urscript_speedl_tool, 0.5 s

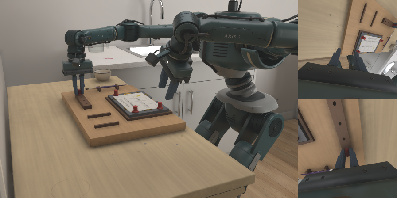R -278 365 1210, 0 100 0, -91 0 -41, 14. L 50 259 871, -19 88 43, -36 -47 81, 40. Base. Camera 427, 0 31 95, 100 0 0

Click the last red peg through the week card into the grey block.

speedl(in_tool([0.029, -0.079, -0.101, 0.00, 0.00, 0.00]), a=5) # right
rq_move(255) # right
speedl(in_tool([0.000, 0.000, 0.000, 0.00, 0.00, 0.00]), a=5) # left
rq_move(162) # left
set_base([0.000, 0.000, 0.000])
